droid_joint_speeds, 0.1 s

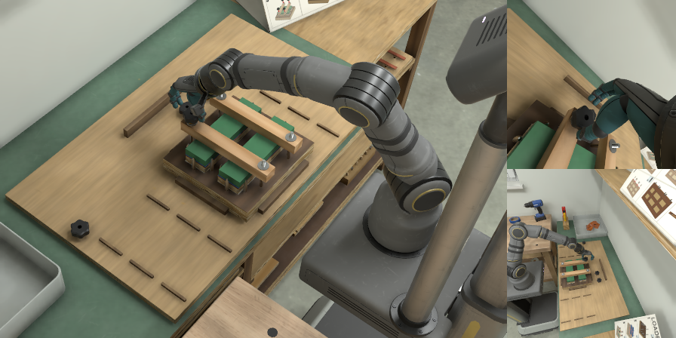R joints -53 26 -49 105 20 23 3, 553 75 144, 0 -1 -100, 99 -12 0, 54, tips 5 4 104, 17 71 105, 3 71 105. Torso joints 494. Base. Camera -166 926 1326, 34 -53 -78, -80 -60 6

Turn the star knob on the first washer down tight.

[0.55, 0.14, 0.50, -0.33, 0.25, -0.03, -0.49, 0.30, 0.018, 0.008, 0.010, 0.000, 0.000, 0.000, 0.000, 0.000, 0.000, 0.000, 0.000, 0.000, 0.00]
